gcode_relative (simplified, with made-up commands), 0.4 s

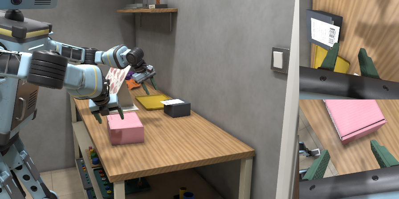R 424 -34 142, 16 57 -81, 98 -1 19, 84. L 589 361 163, 39 17 -91, -84 -35 -42, 40. Base. Camera 609 -1304 572, -2 96 -27, 100 1 -2

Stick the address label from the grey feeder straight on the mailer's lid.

T2 G91 G1 X50.6 Y44.2 Z-23.6 A-0.2 B-0.1 C0.9 S40.0
